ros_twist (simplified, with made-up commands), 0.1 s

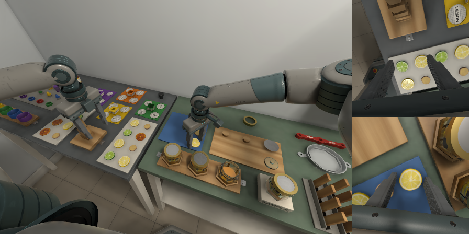R 535 79 20, 0 0 -100, -83 56 0, 61. L 380 467 130, 0 0 -100, 99 -11 0, 74. Base. Head 20 45. Camera 131 31 585, 66 24 -71, 34 -94 0

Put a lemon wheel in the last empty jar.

right_twist: {linear: {x: -0.008, y: 0.004, z: 0.001}, angular: {x: 0.00, y: 0.00, z: 0.00}}
right_gripper: {position: 0.058}
left_twist: {linear: {x: 0.000, y: 0.000, z: 0.000}, angular: {x: 0.00, y: 0.00, z: 0.00}}
left_gripper: {position: 0.074}
cmd_vel: {linear: {x: 0.000, y: 0.000}, angular: {z: 0.00}}
head: {pan: 0.00, tilt: 0.00}
